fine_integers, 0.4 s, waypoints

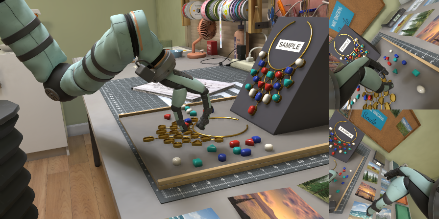R 464 55 325, 0 0 -100, 100 0 0, 81, tips 13 -10 103, 18 89 104, 3 90 105. L 464 201 63, 0 0 -100, -93 -38 -1, 21, tips 13 -22 105, 18 -56 105, 3 -56 106. Camera 485 -395 286, -11 95 -30, 99 10 -7
46374,5541,32545,-22210,-22217,46,8060,1258,-1032,10331,1784,8896,10429,337,8961,10529,46412,20079,6324,-26029,17487,-15,2127,1274,-2215,10463,1759,-5602,10544,310,-5603,10562

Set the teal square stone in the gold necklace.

46397,5500,32509,-22204,-22208,58,8060,1258,-1031,10331,1785,8896,10429,337,8961,10529,47105,13326,5266,-25957,17593,14,2129,1282,-2157,10461,1757,-5609,10542,310,-5571,10508
